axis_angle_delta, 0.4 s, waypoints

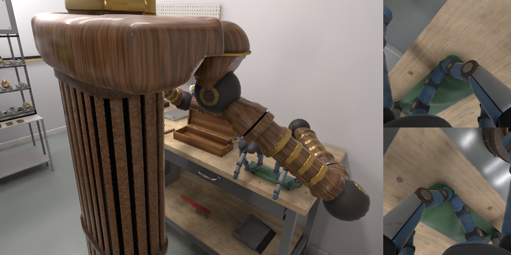R 552 -302 34, 0 0 -100, -7 100 0, 0, tips 0 -1 176, 115 0 177, 0 18 176, -116 0 177. L 539 -100 36, 0 1 -100, -8 100 1, 0, tips 0 1 177, 115 0 177, 0 -17 177, -125 0 173. Base. Camera -436 -684 724, 64 66 -40, 73 -69 3

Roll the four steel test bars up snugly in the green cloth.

right position: -0.3 -0.1 0.5; rotation: 0.28 -0.65 0.70 0.4; gripper: 8.3; thumb: 0.0 -5.0 0.2; index: 2.7 0.0 -1.7; middle: 0.0 3.5 0.3; ring: -2.8 0.0 -1.8
left position: -0.2 0.0 0.4; gripper: 12.2; thumb: 0.0 6.9 0.3; index: 3.0 0.0 -1.9; middle: 0.0 -5.6 0.3; ring: -1.6 0.0 -1.2
base: 0.0 0.0 0.0
